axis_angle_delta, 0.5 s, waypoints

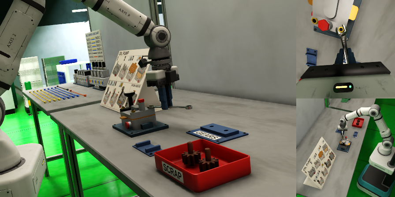R 592 104 83, 1 0 -100, 80 60 1, 14. Camera 355 -971 301, 16 97 -17, 97 -18 -13

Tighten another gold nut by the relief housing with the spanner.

position: -0.6 -0.5 0.0; rotation: -0.15 0.21 -0.97 4.4; gripper: 0.0
